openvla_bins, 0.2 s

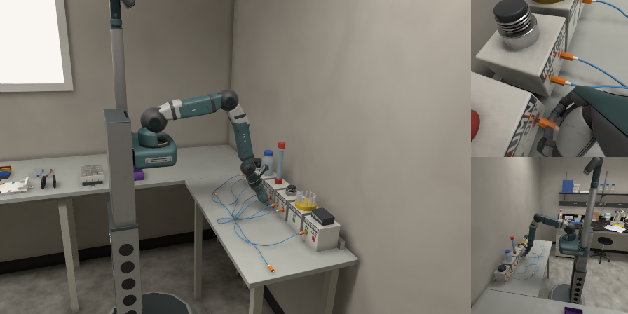R 163 223 1942, 28 39 88, 27 85 -46, 1, tips 18 35 105, 19 57 107, 7 46 63. Camera 897, 4 -94 -34

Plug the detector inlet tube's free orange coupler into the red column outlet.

132 126 130 131 133 125 1 128 128 128 128 128 128 128 128 128
